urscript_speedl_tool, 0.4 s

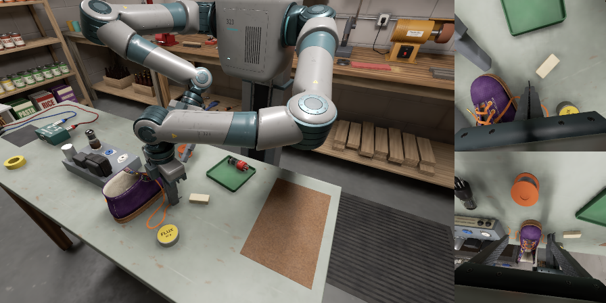R -194 440 555, -39 67 -64, 86 0 -52, 114. L -169 515 423, 0 100 0, 68 0 -73, 2. Base. Camera 527, -1 62 78, 100 2 0

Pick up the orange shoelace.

speedl(in_tool([-0.001, 0.001, 0.030, 0.00, 0.00, 0.00]), a=5) # right
rq_move(28) # right
speedl(in_tool([-0.001, 0.000, -0.082, 0.00, 0.00, 0.00]), a=5) # left
rq_move(255) # left
set_base([0.000, 0.000, 0.000])
